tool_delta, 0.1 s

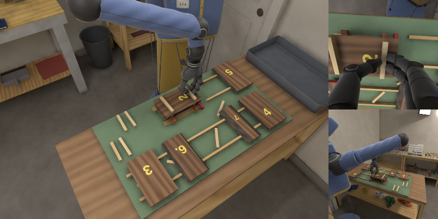R 139 914 810, -1 100 -1, 84 1 54, 8, tips 0 -14 176, 15 16 178, -15 15 178. Base. Camera 1032, 1 80 60, 100 -1 0

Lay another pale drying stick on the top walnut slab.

R500500502500500500492t500524488i500481492m500480491 B500500500
